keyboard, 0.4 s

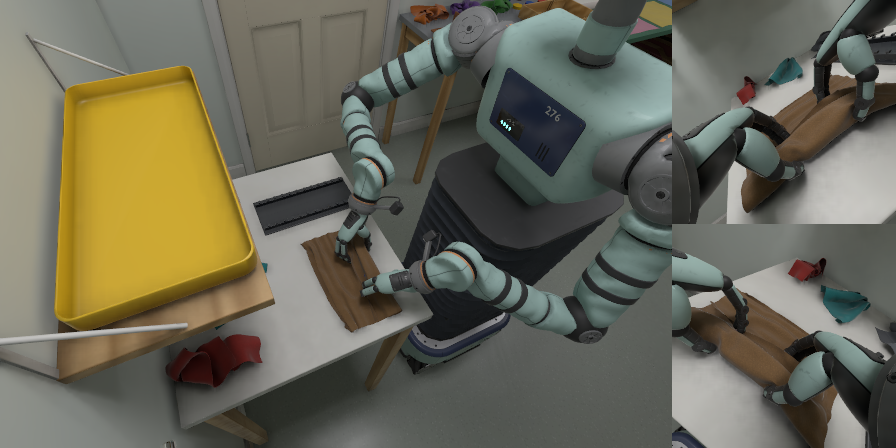R 74 689 423, 33 93 -19, -86 21 -47, 35, tips 13 16 104, 18 64 106, 3 63 105. L 112 693 340, -20 93 29, 94 10 32, 34, tips 13 -17 104, 18 -62 105, 4 -65 105. Base. Camera 709, 2 80 59, 100 -3 0

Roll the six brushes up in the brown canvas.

R> x15 L> d2 e1 x21 thumb 0 -2 0 index 0 2 0 middle 0 1 0
